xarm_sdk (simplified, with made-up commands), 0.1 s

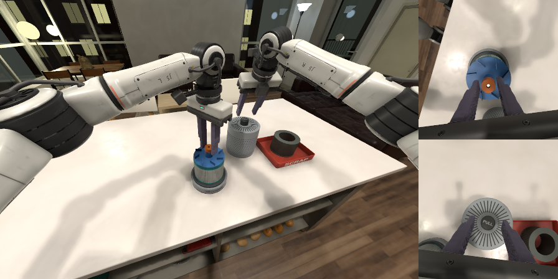R 670 -209 208, 37 2 -93, 6 -100 0, 58. L 507 -38 167, 0 -1 -100, 74 68 -1, 38. Base. Head -5 38. Camera 156 -8 475, 78 -7 -62, -9 -100 0
right.set_servo_cartesian([669.5, -209.2, 208.4, 180.0, -21.4, 3.3])
right.set_gripper_position(387)
left.set_servo_cartesian([506.9, -37.7, 166.5, -179.7, 0.4, 132.6])
left.set_gripper_position(250)
base.move(0.0, 0.0, 0.0)
head.move(-5.1, 38.1)

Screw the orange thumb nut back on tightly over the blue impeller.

right.set_servo_cartesian([669.5, -209.2, 208.2, 180.0, -21.4, 3.4])
left.set_servo_cartesian([506.9, -37.7, 165.5, -179.7, 0.4, 134.1])
left.set_gripper_position(283)
